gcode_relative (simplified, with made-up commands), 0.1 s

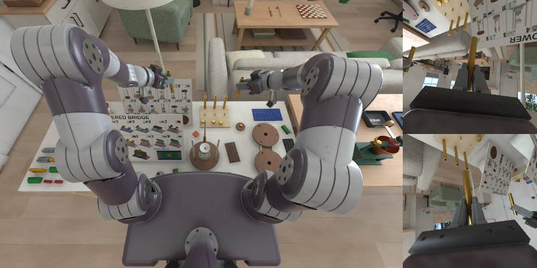R 534 -175 1095, 53 55 -65, -72 70 1, 15. L 552 140 1111, 60 -47 -65, 61 79 0, 15. Base. Head 0 62. Camera 11 1 1625, 46 0 -89, 0 -100 0

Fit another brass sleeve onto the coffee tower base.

T1 G91 G1 X-0.2 Y0.5 Z0.2 A0.0 B0.0 C0.0 S8.6
T2 G91 G1 X-0.2 Y0.5 Z0.1 A0.0 B0.0 C0.0 S8.9
M100 (base) -14.6 -5.4 -0.1
